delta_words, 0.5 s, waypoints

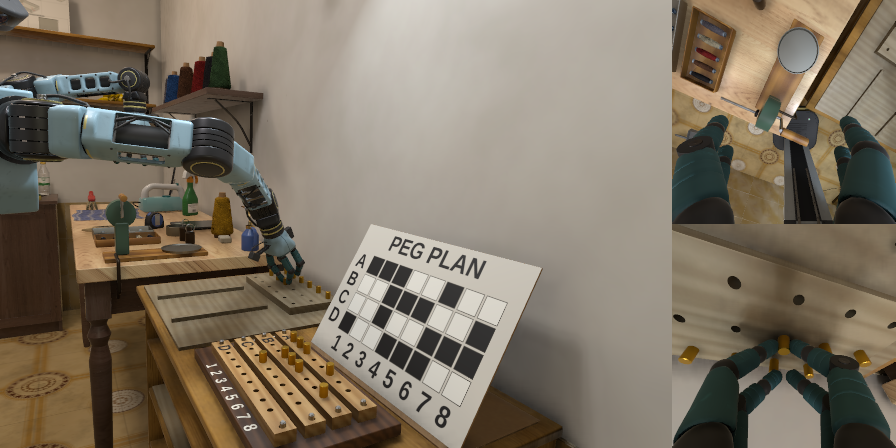R -113 332 1219, 30 90 32, -72 0 69, 9, tips 19 -13 131, 19 13 131, -19 10 130, -19 -10 130. L -572 43 1338, 0 100 0, 84 0 -55, 112, tips 19 66 131, 19 -66 131, -19 -66 131, -19 66 131. Base. Camera 383, 1 15 99, 100 -4 0

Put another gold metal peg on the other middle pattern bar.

R up 12 near 1 close 9t500513494i500480490m500484492r500516492 L right 0 B500500500
